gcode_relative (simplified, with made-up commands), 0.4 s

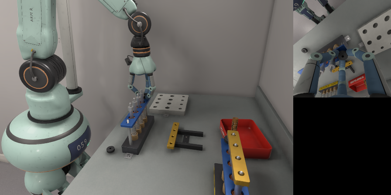R 313 87 126, -2 0 -100, 90 43 -1, 20, tips 0 -17 146, 18 10 146, -14 8 145. Base. Camera 511 -525 406, -27 87 -41, 96 26 -7

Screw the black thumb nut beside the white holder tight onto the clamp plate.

G91 G1 X-1.1 Y0.7 Z-0.1 A0.2 B-0.1 C-16.1 S5.2
